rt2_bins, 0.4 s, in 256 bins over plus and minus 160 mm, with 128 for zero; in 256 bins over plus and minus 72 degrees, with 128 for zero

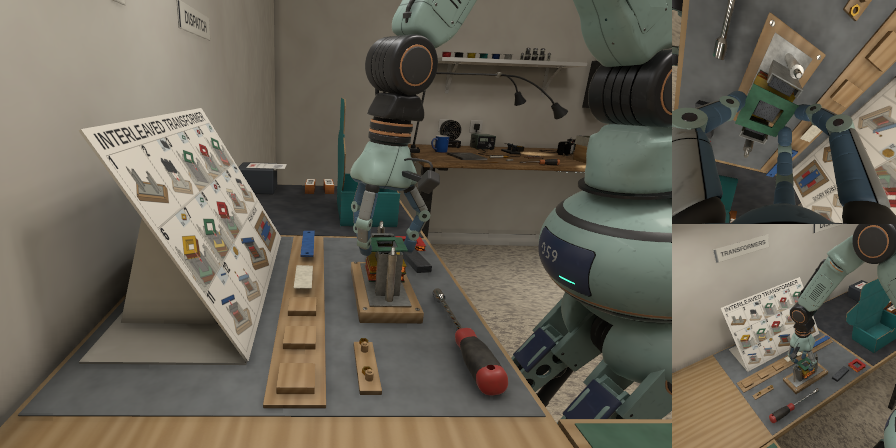R 434 79 92, 8 -2 -100, 99 -8 8, 48, tips 0 -54 146, 18 12 149, -17 11 149. Base. Camera 575 658 311, -13 -94 -31, -99 13 3

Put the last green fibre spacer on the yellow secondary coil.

0 128 128 124 128 128 128 196 128 128 128 128 128 128 128 128 128 128 128 128
